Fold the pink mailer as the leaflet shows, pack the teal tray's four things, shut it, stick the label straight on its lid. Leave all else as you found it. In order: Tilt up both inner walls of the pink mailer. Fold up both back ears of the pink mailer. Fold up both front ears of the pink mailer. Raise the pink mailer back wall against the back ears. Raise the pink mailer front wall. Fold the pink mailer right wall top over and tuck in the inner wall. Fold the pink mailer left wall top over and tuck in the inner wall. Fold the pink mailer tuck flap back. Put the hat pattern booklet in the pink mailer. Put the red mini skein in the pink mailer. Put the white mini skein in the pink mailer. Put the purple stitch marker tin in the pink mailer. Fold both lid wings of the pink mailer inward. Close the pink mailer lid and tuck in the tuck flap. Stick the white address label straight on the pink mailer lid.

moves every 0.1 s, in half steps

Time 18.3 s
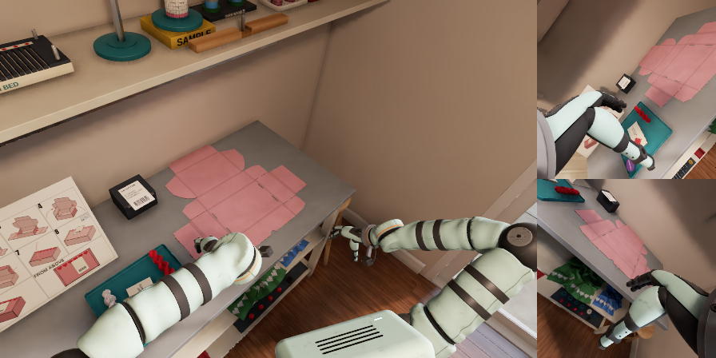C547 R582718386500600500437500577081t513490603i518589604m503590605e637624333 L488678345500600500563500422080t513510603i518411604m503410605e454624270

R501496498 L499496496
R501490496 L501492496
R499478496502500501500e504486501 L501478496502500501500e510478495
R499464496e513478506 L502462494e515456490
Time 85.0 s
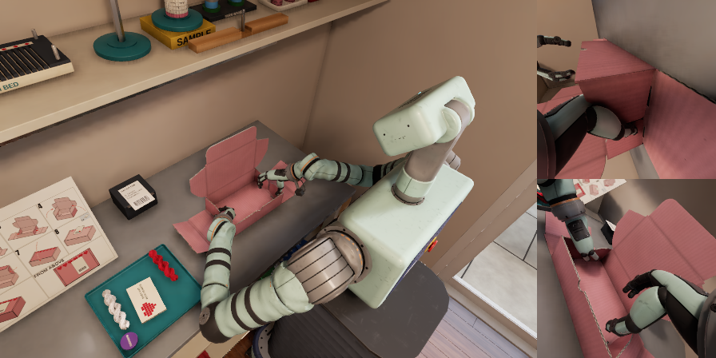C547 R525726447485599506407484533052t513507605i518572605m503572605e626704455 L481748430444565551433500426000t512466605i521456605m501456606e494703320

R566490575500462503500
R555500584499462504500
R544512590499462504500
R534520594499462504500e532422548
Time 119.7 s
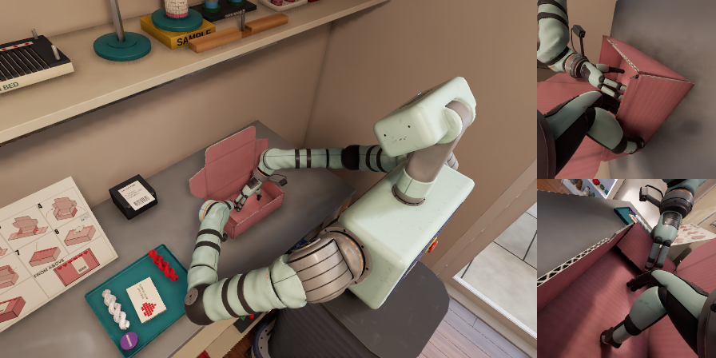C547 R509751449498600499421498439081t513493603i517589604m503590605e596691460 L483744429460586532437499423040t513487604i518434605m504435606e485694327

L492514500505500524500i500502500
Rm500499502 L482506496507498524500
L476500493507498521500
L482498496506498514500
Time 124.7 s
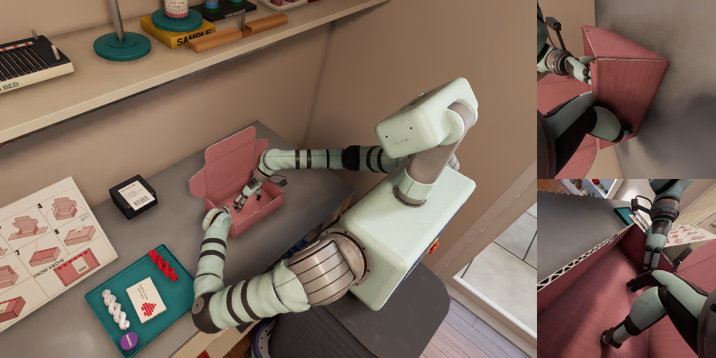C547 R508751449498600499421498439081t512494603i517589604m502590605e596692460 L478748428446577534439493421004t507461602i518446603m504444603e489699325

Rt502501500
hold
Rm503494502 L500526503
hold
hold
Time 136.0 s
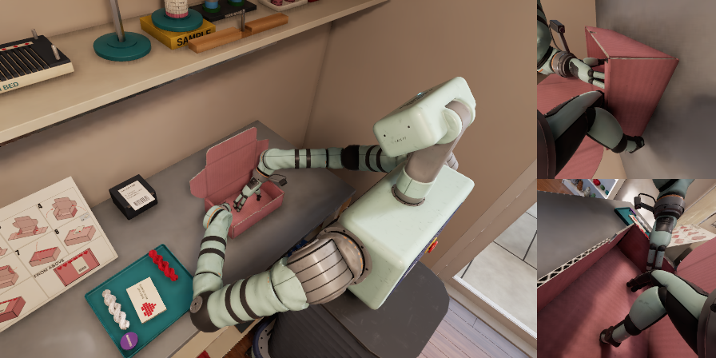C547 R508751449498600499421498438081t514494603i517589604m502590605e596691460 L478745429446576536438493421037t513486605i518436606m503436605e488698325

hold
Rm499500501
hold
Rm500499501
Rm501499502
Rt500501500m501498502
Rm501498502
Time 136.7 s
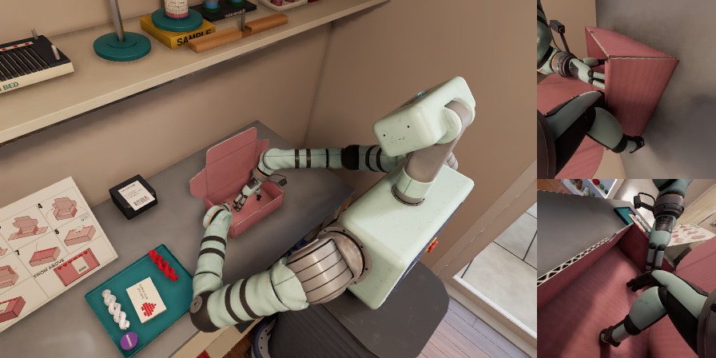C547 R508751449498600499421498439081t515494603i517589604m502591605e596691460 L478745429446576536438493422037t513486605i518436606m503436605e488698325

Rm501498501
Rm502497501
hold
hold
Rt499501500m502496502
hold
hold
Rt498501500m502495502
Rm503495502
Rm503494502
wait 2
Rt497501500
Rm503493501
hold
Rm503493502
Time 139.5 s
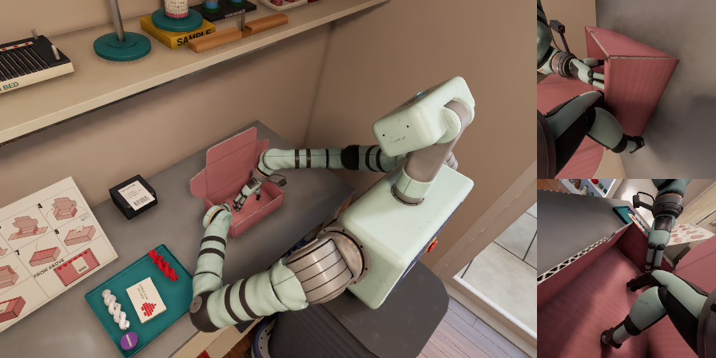C547 R508751449498600499420498440081t513494603i517589604m504590605e596692460 L478745429446576536438493421037t513486605i518436606m503436605e488698325

Rt498501500
hold
hold
Rm504490502
hold
Rt499501500
hold
Rm503490502
hold
hold
hold
hold
hold
hold
Rt500501500
Rm503489502
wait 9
Rt500501500 L503486500t500498500i500503500m500503500
L504470499t500496499i499504499m500502499
Rt501501500m502488501 L507452493t501483497i499512498m500506499
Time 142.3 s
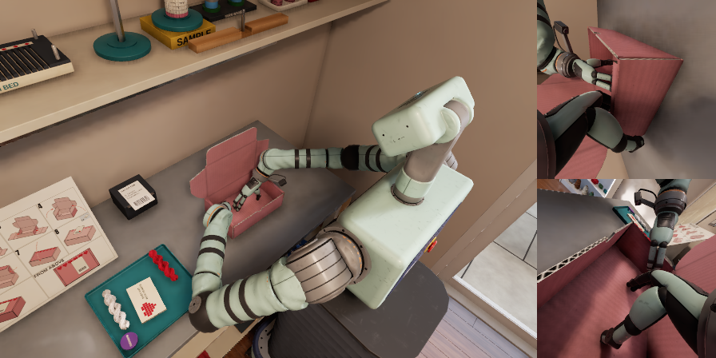C547 R508751449498600499420498440081t513494602i517589604m504590605e596692460 L478742429446576536438493422034t513484604i518438605m503438605e488697324

L513438487501498499500t500499500i500501500m500501500
L522428483506486491500t501489498i500508499m500505499
Rm502490502 L528424483511472483500t500506501i500496501m500499500
L524422487512464479500
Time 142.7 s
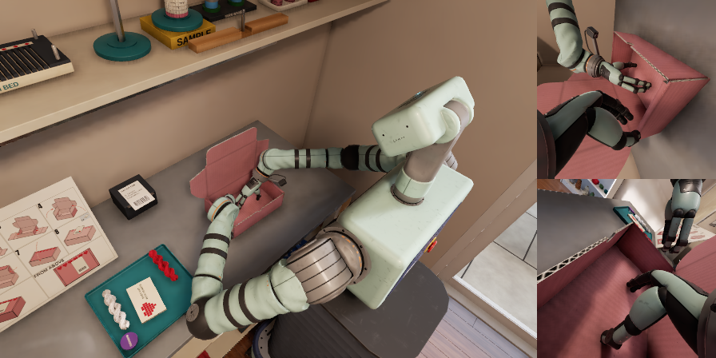C547 R508751449498600499421498439081t513494602i517589604m504586605e596692460 L482728425447578533447500415019t513475603i518445605m503442604e488697320

Rm501494503 L520422494514462477500m500498501
Rm501495502 L513420507514464480500
Rm500497502 L506420520514464480500
Rt500497501 L503420525514464480500
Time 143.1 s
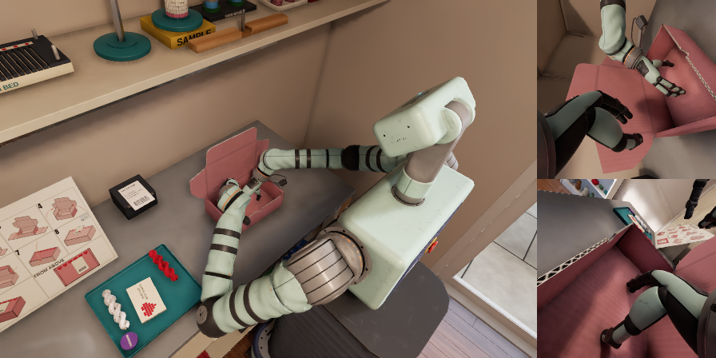C547 R508751449498600499421497439080t514494602i517589604m505585605e596692460 L485713425451583528470514406029t513481604i517440605m503439605e492702325

Rt499497501m500498502 L503420525514464480500
Rt499496501m500499502 L505420524512464479500
Rm500500502 L505420524512464479500
Rt500499499m499501502 L503420525514462480500
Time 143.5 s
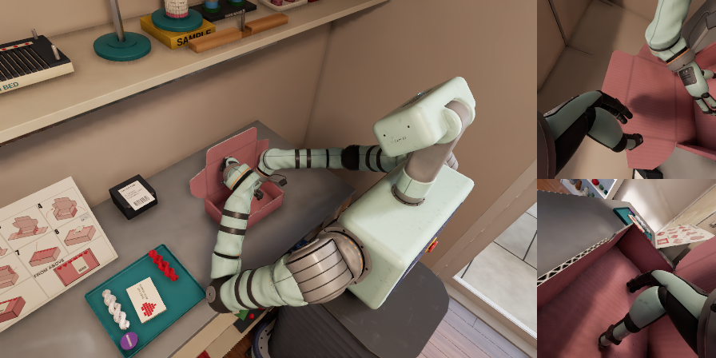C547 R508751449498600499421497439081t513491604i517589604m505585606e596692460 L486694431459588524504528404029t513482604i517440605m503439605e496703340

Rm499502502 L502420527514462480500
Rt500500499 L499424530514464480500
Rm499503501 L494430535514464480500e507466579
Rt500499501m499503501 L481448548514464480500e480452561
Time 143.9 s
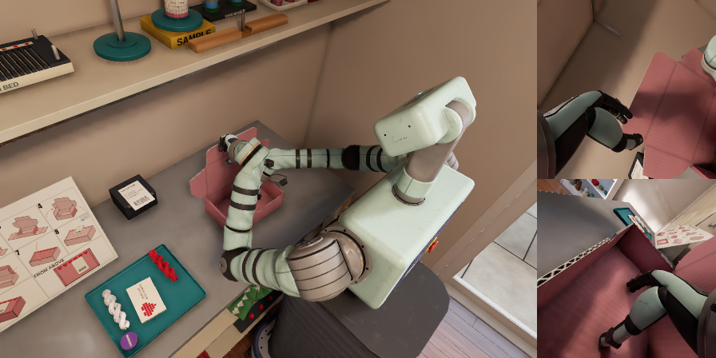C547 R509751449497600499421497439081t513491603i517589604m504587606e596692460 L486677438467592523535534413029t513482604i517440605m503439605e501699359

Rm499503501 L471472558514464480500e470450543
Rm498504500 L472514546514464480500e480472517
L481548529515466481500e493498493
Rm498505500 L489552511508480489500e497510483
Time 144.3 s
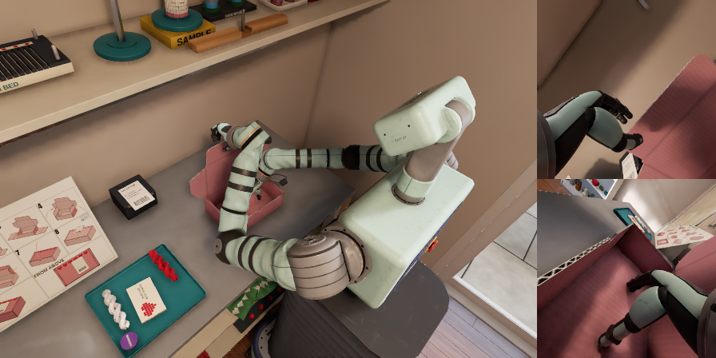C547 R509751449497600499421497439081t513490603i517589604m504587606e596692460 L482679449475594524562535430029t513482604i517440605m503439605e497693365

Rt500499500 L494538500504494496500
Rm498505500 L497520497
Rm498506500 L499506499
hold
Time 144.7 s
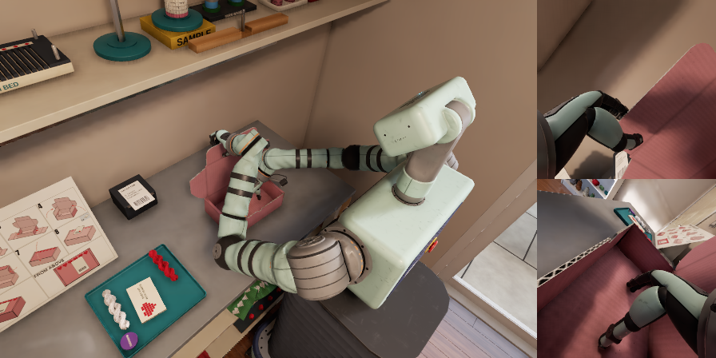C547 R509751449498600499421497439081t513490603i517589604m504588605e596692460 L482685449476594525565535432029t513482604i517440605m503439605e497694362

Rm498507500
Rm497507500
hold
Rm497508500 L496498496
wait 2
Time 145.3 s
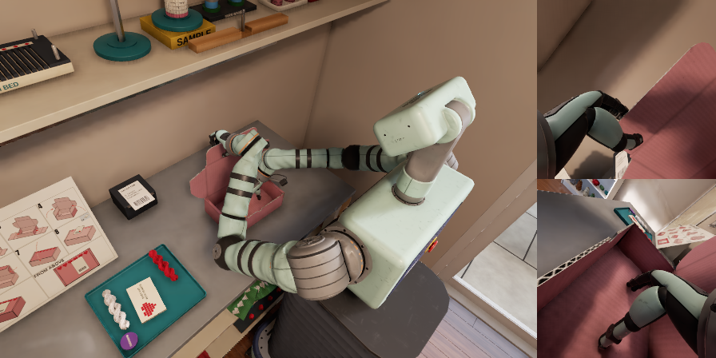C547 R509752449498600499421498439081t513489603i517589604m502593605e596692460 L481684449476594525565535432029t513482604i517440605m503439605e497695362

hold
Rm500500501
Rm500499501
Rm500497501 Lt500495500i500505500m500505500
Rm501496501
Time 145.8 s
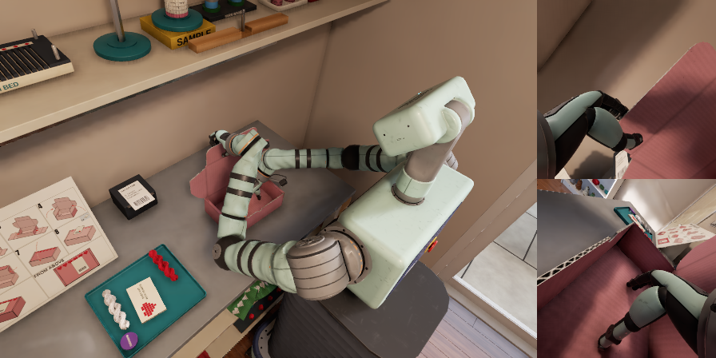C547 R508752449498600499421498439081t513489603i517589604m502595604e596692460 L481684449476594525565535432026t513480604i517442606m503442605e497695362

Rm501495501 Li500506500m500505500
Rt500501500m501494502 Lt500496500i500506500m500506500
Rm501494502 Lt500497500i500506500m500505500
Rm501493502 Lt500497500i500506500m500506500
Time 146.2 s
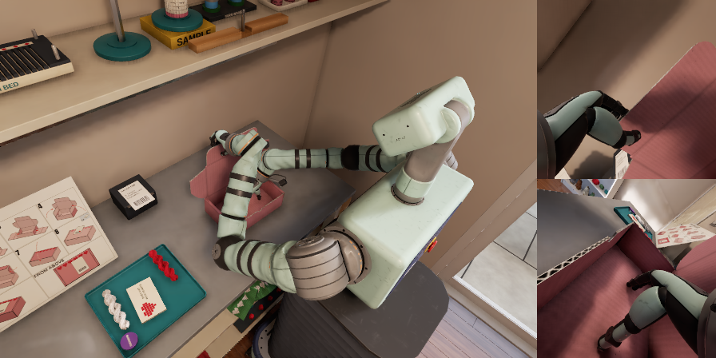C547 R508752449498600499421498439081t513488603i517589604m502595604e596692460 L481684449476594525565535432014t513475604i517449606m503448606e497695362

Rt500502500m501492502 Lt499497501i500506500m500506500
Rt500503501m502491503 Lt499496501i500506500m500506500
Rt500504501m502490503 Lt500496500i500507500m500506500
Rt500505501m502489503 Lt500493499m500506499
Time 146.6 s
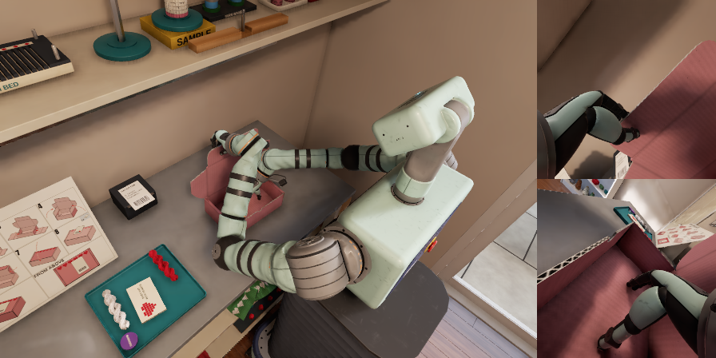C547 R508752449498600499421498439081t513488603i517589604m503594604e596692460 L481684449476594525565535432004t513472605i517455606m503455606e497695362

Rt500506502m502488503 Lt500493499i500504499
Lt500498499m500501499
Rt500506502m502487503 Lt502485494i499511495m501505497
Rt500507502m502486503 Lt504472486i498520490m501509495
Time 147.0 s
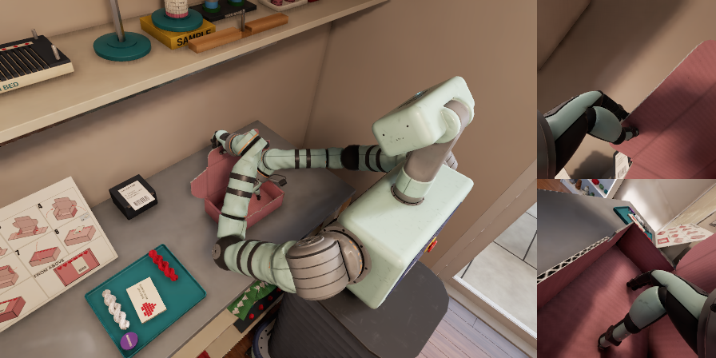C547 R508752449498600499421498439081t513490603i517589604m503594604e596692460 L481685449476594525565535432000t513470604i517457605m503457605e497695362

Rm502485503 Lt505464478i497525485m501513493
Rt500507501m502485502 Lm501512493
Rt500507501m502484502 L501498496509500508500i497525485m501512493
Rt500507501m502483502 L504500493523500522500
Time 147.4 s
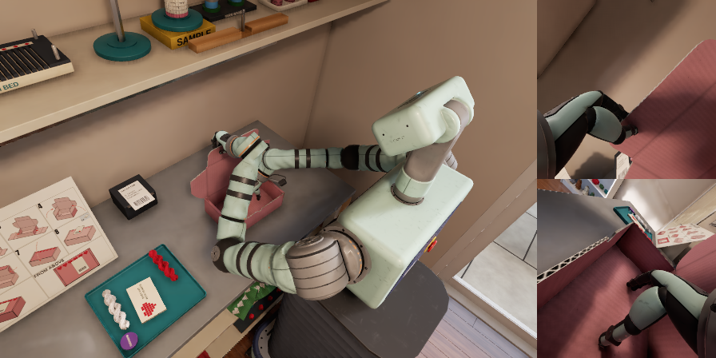C547 R508752449498600499421498439081t513491603i517589604m504592604e596692460 L481685449472591530563541434000t513467604i518458605m504458605e497695360

L507502490533500532500
Rt500505501m501485503 L508504489536500535500e481514437
Rt500502500 L507508490536500535500e482512441
Rt500500499 L506512491536500535500e489512448
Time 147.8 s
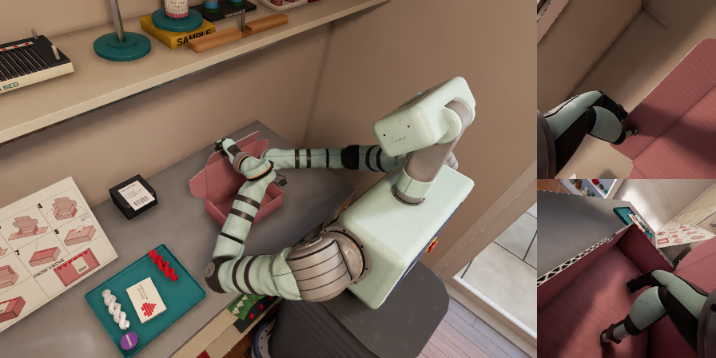C547 R508751449498600499421498439080t513494604i517589604m504585605e596691460 L482686447451571550549570449000t513468604i518458605m504458605e494699348

L506514491534502533500
Rm501493502 L504518493533502532500
Rt500499501m501495502 L503522494536500532500
Rt500497501m501496502 L501524496536500535500e508512480
